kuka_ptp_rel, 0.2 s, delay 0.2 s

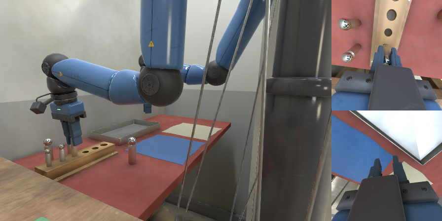R joints -26 19 88 0 -106 -44, 501 -15 932, 0 0 -100, 94 -35 0, 29. L joints 28 -6 110 8 -104 -93, 372 335 888, 5 -13 -99, -92 -40 0, 18. Torso joints 770. Base. Camera -253 458 1082, 78 -60 -17, -61 -79 1

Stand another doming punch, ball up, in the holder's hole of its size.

L: PTP_REL {A1 -0.02, A2 -0.10, A3 -1.69, A4 -0.06, A5 1.78, A6 -0.24}
L: GRIP(9.3)
